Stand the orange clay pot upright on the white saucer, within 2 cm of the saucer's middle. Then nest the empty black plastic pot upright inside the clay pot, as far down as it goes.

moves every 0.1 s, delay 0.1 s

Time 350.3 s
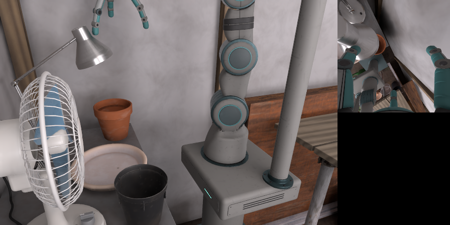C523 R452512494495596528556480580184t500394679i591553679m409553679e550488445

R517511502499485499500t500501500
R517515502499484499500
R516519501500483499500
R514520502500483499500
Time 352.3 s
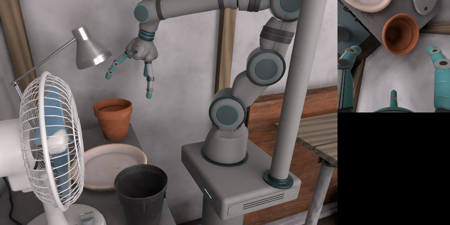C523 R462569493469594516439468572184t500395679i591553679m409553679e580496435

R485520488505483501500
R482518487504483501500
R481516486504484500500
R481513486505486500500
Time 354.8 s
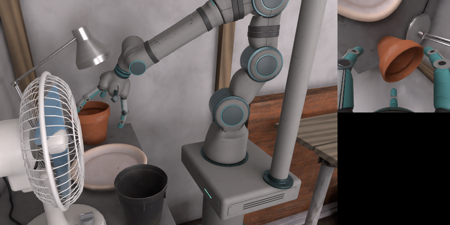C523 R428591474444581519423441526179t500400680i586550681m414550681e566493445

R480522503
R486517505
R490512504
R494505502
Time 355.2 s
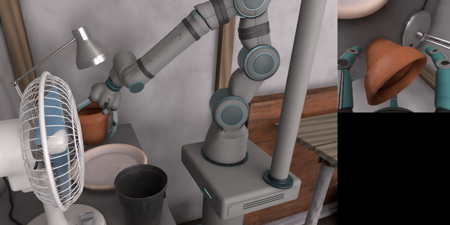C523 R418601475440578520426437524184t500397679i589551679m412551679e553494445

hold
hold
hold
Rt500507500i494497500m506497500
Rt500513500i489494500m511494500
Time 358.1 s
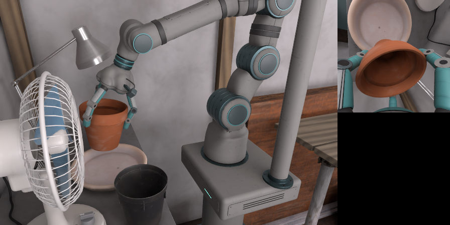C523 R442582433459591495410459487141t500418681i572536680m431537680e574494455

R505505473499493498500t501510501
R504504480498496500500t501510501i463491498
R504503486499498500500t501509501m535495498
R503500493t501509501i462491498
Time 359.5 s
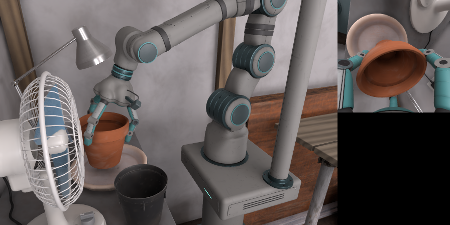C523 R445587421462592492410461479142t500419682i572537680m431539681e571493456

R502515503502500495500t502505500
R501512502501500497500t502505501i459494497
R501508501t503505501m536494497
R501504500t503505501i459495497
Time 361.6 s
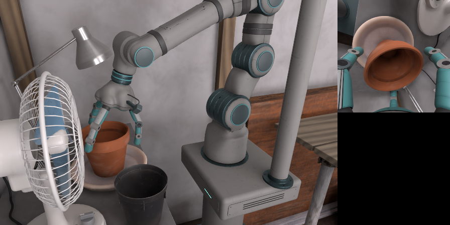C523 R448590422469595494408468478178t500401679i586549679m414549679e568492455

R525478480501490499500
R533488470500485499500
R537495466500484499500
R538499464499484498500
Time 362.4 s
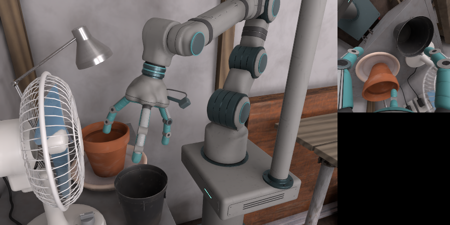C523 R479583394475595482426469440178t500401679i586549679m414550679e574500479

R526505472499489499500
R522507477499492499500
R515508483499494499500
R509508488499496499500
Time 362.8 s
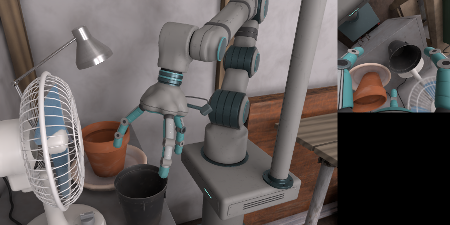C523 R488585384478595478434469432178t500401679i586549679m414550679e569500483

R504505493
hold
R500500500499500500500
hold
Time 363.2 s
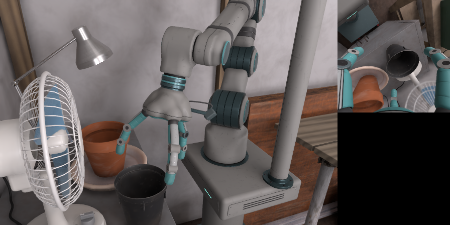C523 R489587382479595477435469430178t500401679i586549679m414550679e567500483

hold
hold
R499508498t500505499i495497500m505497500
R497517496
R496520496t500504500
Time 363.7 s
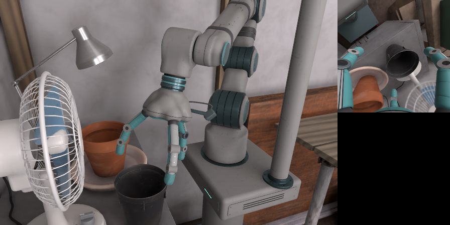C523 R489589381479595477435468431172t500404679i583548679m417548679e566499481

R496518496t500500501i497498501m503498501
R497514497t500508502i488493502m512492502e497501493
R498510498t500501501i496498501m504498501e498503495
R499505498t500507501i491495502m509495502
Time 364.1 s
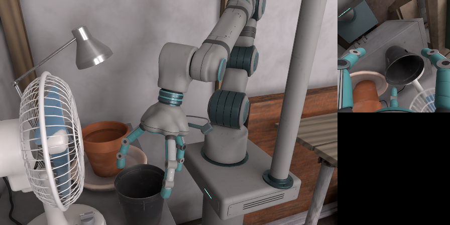C523 R488596380479595477435469430161t500407680i577544680m423545680e565498478

Rt500497499i507504499m493504499
Ri507504498
hold
Rt500508499i498499499m503498499
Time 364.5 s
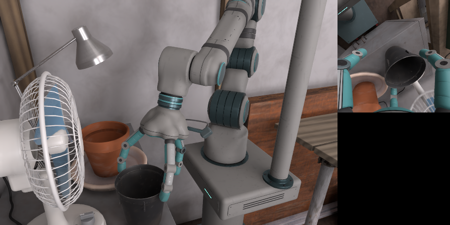C523 R487598379479595477435468431161t500408680i577545680m422545680e565499477

Rt500516500i490494500m509495500
R499499500i490494500m509495500
R499499499t500507500i490494500m510495500
R499500499i501501500m499501500
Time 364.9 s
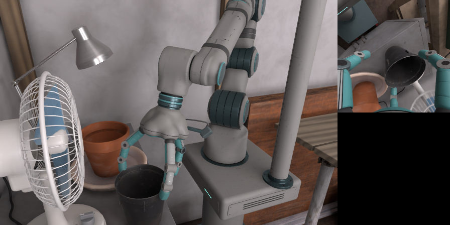C523 R487597379479595477435468431142t500422679i571540679m428541679e565498477

R499500499t500502499
Rt500493500i497500500m502500500
R499500499t500496500i491496500m508496500
Rt500501501i487493501m513493501
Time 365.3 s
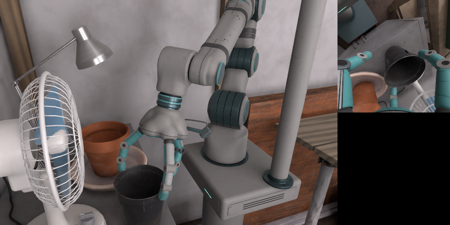C523 R487597379479595477435468431144t500420679i572541679m428541679e564498476

R499500499i488494501m512494501
R499498500
R499492502
R498484503500502500500
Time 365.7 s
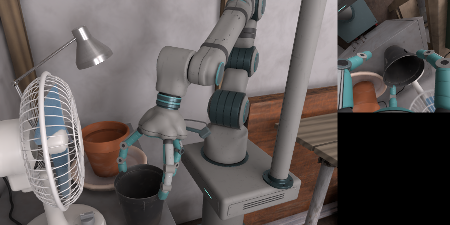C523 R486597379479595477435468431138t500423680i570537679m429537679e564498476

R495473507500504500500
R493465512500506500500
R491459517500509500500
R489455519501511500500
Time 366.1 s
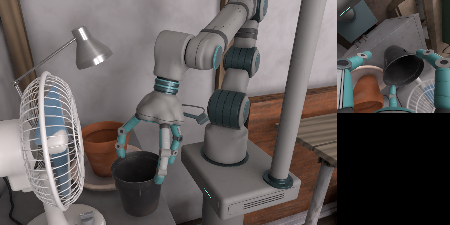C523 R484586382477595478432468434138t500423680i570536679m429537679e568499479

R487453521501512500500
R486454523500512500500
R484458526500513501500
R481462529501514501500
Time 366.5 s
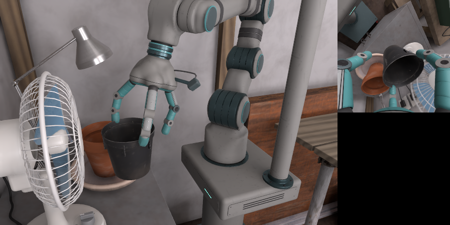C523 R479567392474595482421468447138t500423680i570536679m429537679e573501480

R477472534501515500500
R473482538501515500500
R471492538501513500500
R472498535501511501500
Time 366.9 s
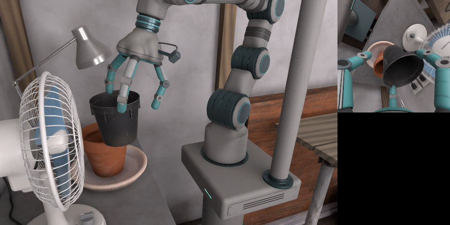C523 R467554409471595488411469467138t500423680i570536679m429537679e580499470

R476502530501509501500
R480504525501506501500
R485505519501504501500
R490504514
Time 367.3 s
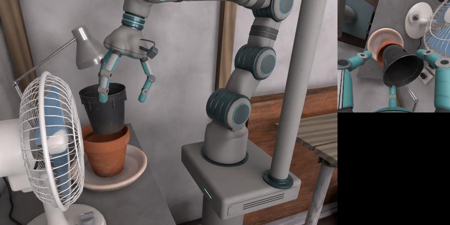C523 R458554420470595492408469477138t500423680i570536679m429537679e580497463

R494501507
R498500502
hold
hold
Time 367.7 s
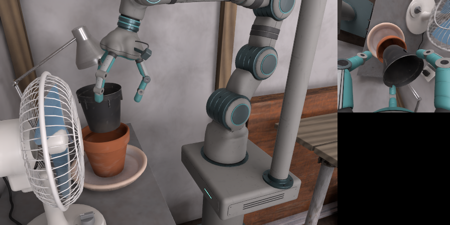C523 R456555424469595493408469478138t500423680i570536679m429537679e579496461

hold
hold
hold
hold
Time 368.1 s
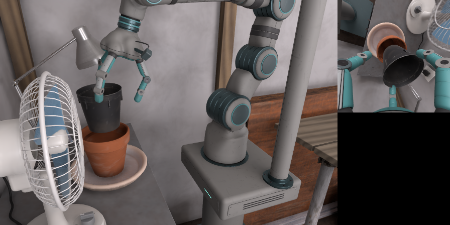C523 R456556424469595493408468479138t500423680i570536679m429537679e579496461

hold
hold
hold
hold
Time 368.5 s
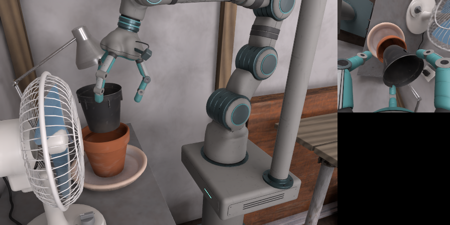C523 R456556424469595493408468479138t500423680i570536679m429537679e579496461

hold
hold
hold
hold
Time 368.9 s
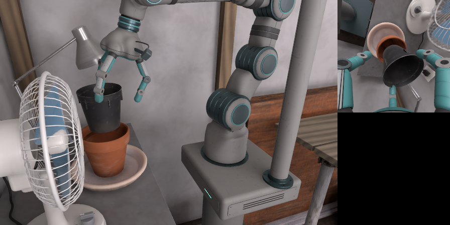C523 R456556424469595493408468479138t500423680i570536679m429537679e579496461

hold
hold
hold
hold
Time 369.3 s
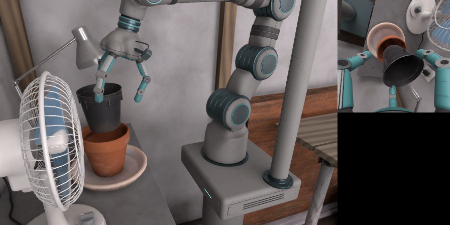C523 R456556424469595493408468479138t500423680i570536679m429537679e579496461

hold
hold
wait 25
R500510500499500502500
R500522500499500503500
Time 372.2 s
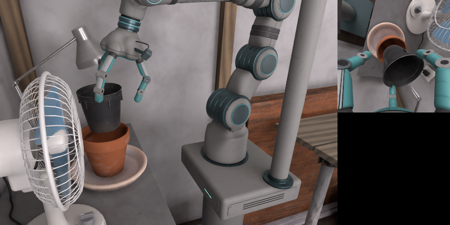C523 R456556424469595493408468479138t500423680i570536679m429537679e579496461

R500531500499500503500
R500535500
R501533500500500502500
R501530500
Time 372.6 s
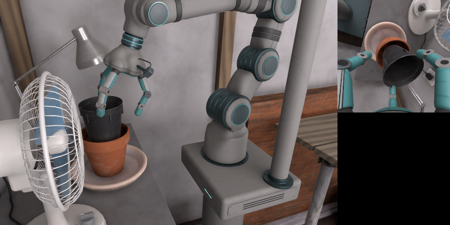C523 R455570424466594492409465479138t500423680i570536679m429537679e582498462

R500526500
R500523500
R500519500
R500515500
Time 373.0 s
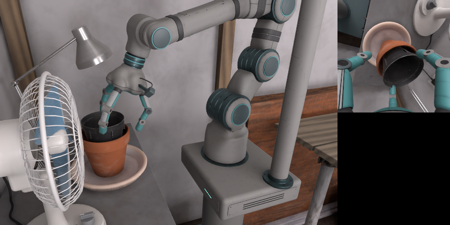C523 R455581424465593492409464479138t500423680i570536679m429537679e581498462

R501511501
R500507500
hold
R500500500
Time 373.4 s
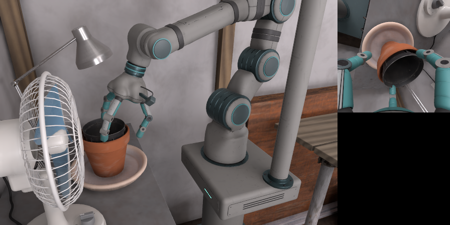C523 R455586424465593492409464479138t500423680i570536679m429537679e580498462

hold
hold
hold
hold
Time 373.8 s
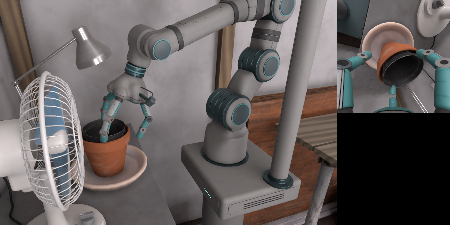C523 R455586424465593492409464479138t500423680i570536679m429537679e580498462

hold
R500499500
hold
hold
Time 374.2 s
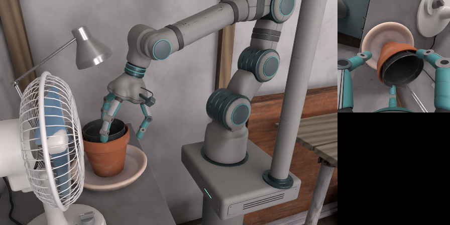C523 R455586424465593492409464479138t500423680i570536679m429537679e580498462

hold
hold
hold
hold
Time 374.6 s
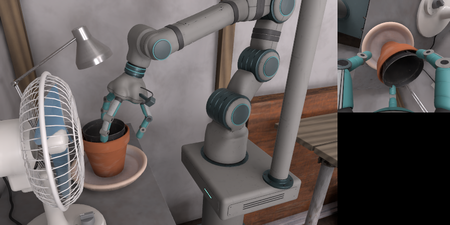C523 R455586424465593492409464479138t500423680i570536679m429537679e580498462

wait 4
Rt500499500i490499501m510499501
Rt500496500i495502501m505502501
Rt500492499i502506500m499505500
Rt500491499i505507500m496506500
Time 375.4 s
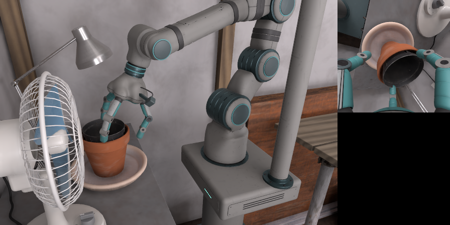C523 R455586424465593492409464479141t500421680i571537679m428538680e580498462

Ri505506499m496506499
hold
Rm499501500
hold
R500499500m500499500
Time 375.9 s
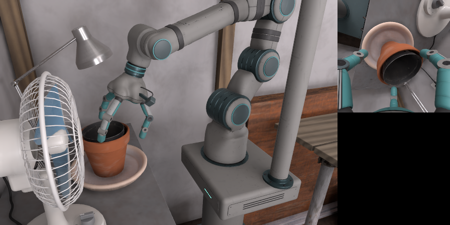C523 R455586424465593492409464479156t500413679i576544679m424544679e580498462

R500496500i499499500
R500493500
R500493500
R500494500
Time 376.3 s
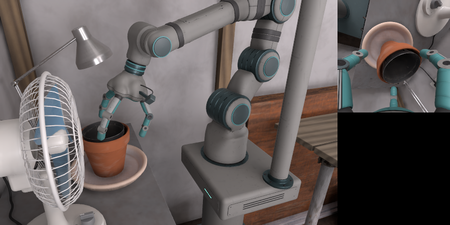C523 R455584424465593492409464479155t500413679i576543678m424543679e581498462

hold
hold
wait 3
R500501500
hold
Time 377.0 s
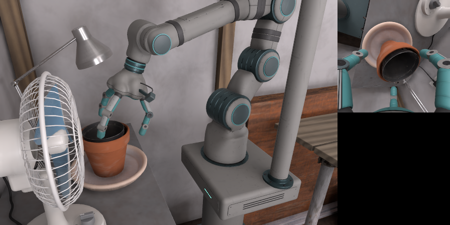C523 R455583424465593492409464479155t500413679i576543678m424543679e581498462

hold
hold
Rt500510500i495497500m509495500
R501501500t500511500
Ri495497500m504498500
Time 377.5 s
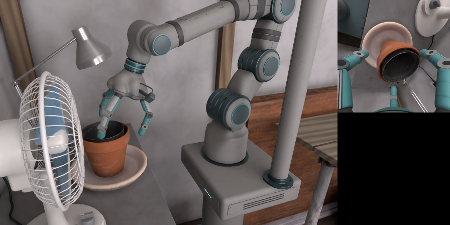C523 R455583424465593492409464479145t500419679i573542678m429541679e581498462

R501502500t500498500i495497501m503498500
R501503500t500497500i495497501m502499500
R501504500t500499500
R500504500t500503500i498499500
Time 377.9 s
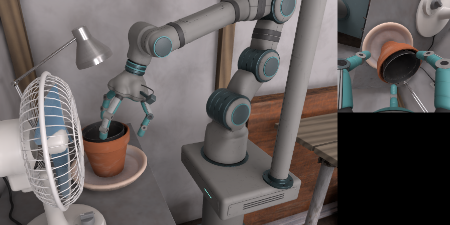C523 R456585424465593492409464479137t500420679i567539679m433538679e581499462

R500504500i496498500m505497500
R500504500t500502500i500500499m501500500
R500503500t500504500i495497500m506497500
Rt500501500i501501500m499500500
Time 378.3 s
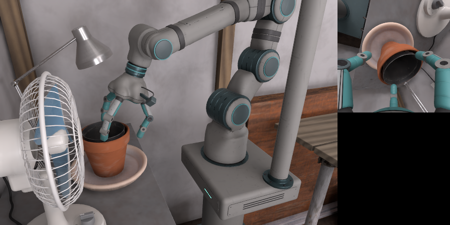C523 R456586424465593492409464479132t500423679i566537679m435538679e581499462

hold
Rm499501500
Ri500501500
R500500500t500494500i505504500m494503501
R501491501t500485500i517511500m481510500
R502480501t500471499i527516498m468518497
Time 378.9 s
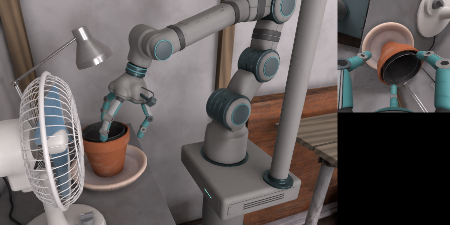C523 R456586424465593492409464479140t500421679i570541679m431540679e581499462

R506470501t500481500i519511499m479512498
R510464502t500488499m493504499
R511465503t500498500i500500501m503499501
R510470503t500497500i499499501
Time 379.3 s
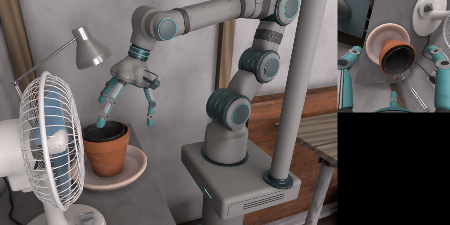C523 R460571425464593492409463479184t500396679i592554678m407554678e586501466

R508477502
R506484501m501499501
R503491500
hold
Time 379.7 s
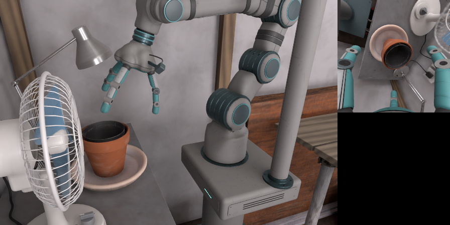C523 R463563425464593492409464479184t500394679i591553679m408553679e588502467

hold
hold
hold
hold
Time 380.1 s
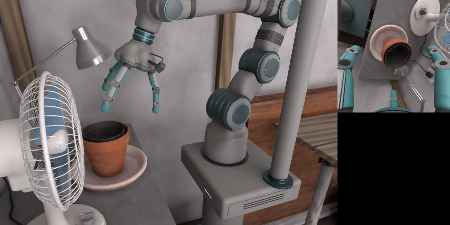C523 R463563425465593492409464479184t500394679i591553679m409553679e588502467

hold
hold
hold
hold
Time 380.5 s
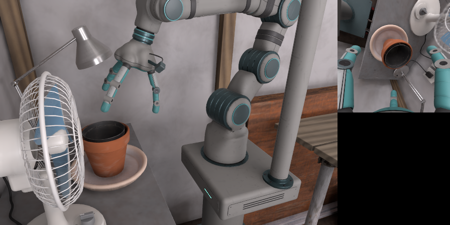C523 R463563425465593492409464479184t500394679i591553679m409553679e588502467

done
